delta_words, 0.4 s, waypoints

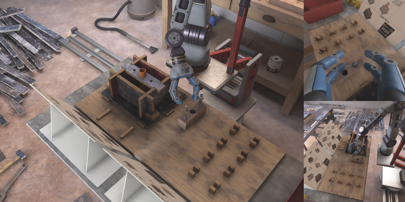R 123 920 877, 19 74 -65, -96 0 -28, 49, tips 18 -33 147, 18 33 147, -18 33 147, -18 -33 147. Camera 1984, -2 73 69, 100 2 0

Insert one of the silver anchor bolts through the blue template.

R right 2 down 25 near 6 tipaway 0 close 10t500506500i500495500m500495500r500505500
